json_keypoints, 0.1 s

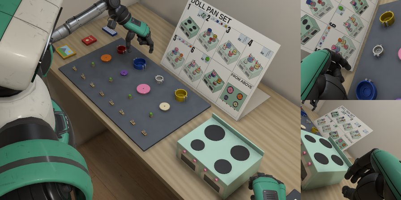R 538 -172 137, 21 46 -86, 36 79 50, 12, tips 15 33 124, 21 60 125, 4 61 125, -12 61 122, -28 63 109. L 466 547 94, 0 -2 -100, -91 41 -1, 44, tips 15 -7 124, 15 -88 125, 6 -44 75, -10 -40 66, -21 -39 59. Base. Camera 99 -584 1029, 24 66 -71, 94 -34 0
{"right": {"points": [512.9, -226.4, 240.6, 532.1, -184.2, 128.7, 543.5, -158.9, 144.9], "thumb": [14.8, 33.1, 124.2], "index": [21.0, 59.9, 125.4], "middle": [4.0, 60.7, 125.3], "ring": [-12.5, 61.3, 121.8], "little": [-27.6, 62.7, 109.4]}, "left": {"points": [466.3, 549.1, 214.0, 436.9, 560.1, 93.8, 495.7, 534.0, 94.3], "thumb": [15.4, -6.6, 124.3], "index": [14.6, -87.7, 125.2], "middle": [5.9, -43.9, 74.7], "ring": [-9.9, -40.2, 65.9], "little": [-21.0, -38.7, 59.3]}, "base": [0.0, 0.0, 0.000]}

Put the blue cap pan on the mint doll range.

{"right": {"points": [513.1, -226.7, 240.5, 532.2, -184.5, 128.6, 543.7, -159.1, 144.7], "thumb": [14.6, 32.8, 123.8], "index": [21.0, 59.8, 125.0], "middle": [4.0, 60.8, 125.3], "ring": [-12.5, 61.2, 121.9], "little": [-27.6, 63.2, 109.4]}, "left": {"points": [465.5, 551.7, 214.3, 435.6, 564.4, 94.4, 494.4, 538.3, 94.2], "thumb": [15.4, -6.4, 124.3], "middle": [5.9, -43.9, 74.5], "ring": [-10.0, -40.2, 65.6], "little": [-21.6, -38.5, 59.8]}}
